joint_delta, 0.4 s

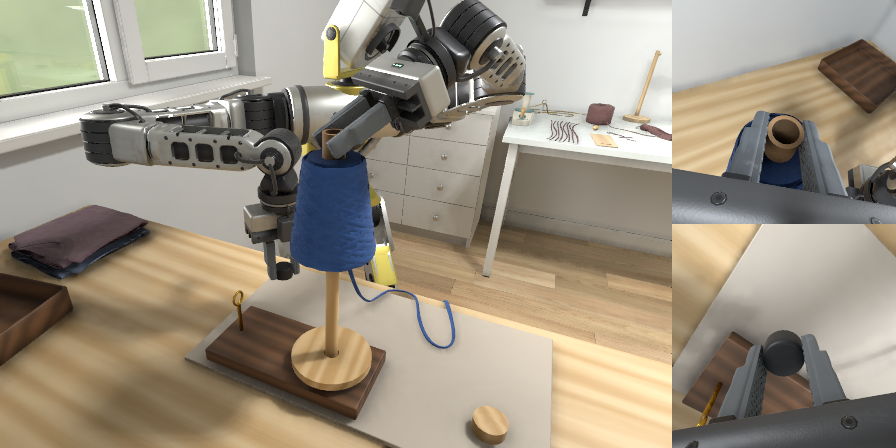R joints 97 61 -94 123 94 -90 54, 364 -229 90, 0 0 -100, -13 99 0, 31. L joints 111 -5 -87 44 137 -55 143, 539 -202 363, 13 -85 -51, -99 -14 -1, 27. Torso joints 274. Base. Camera 974 -346 495, -84 29 -46, 32 95 2

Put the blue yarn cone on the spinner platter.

R500500500500500500500490 L486519476542516534490490 B500500500
